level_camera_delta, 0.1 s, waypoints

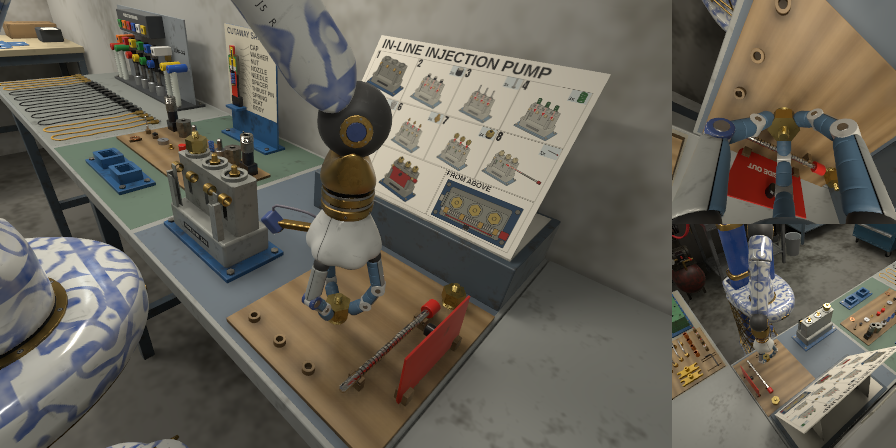R 27 364 369, 1 100 0, 66 0 75, 26, tips 0 -21 146, 18 11 146, -18 10 146. Base. Camera 1237, 4 54 84, 100 -7 0

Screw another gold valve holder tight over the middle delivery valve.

R454443549499421500485t500518491i478487486m524486485 B500500500
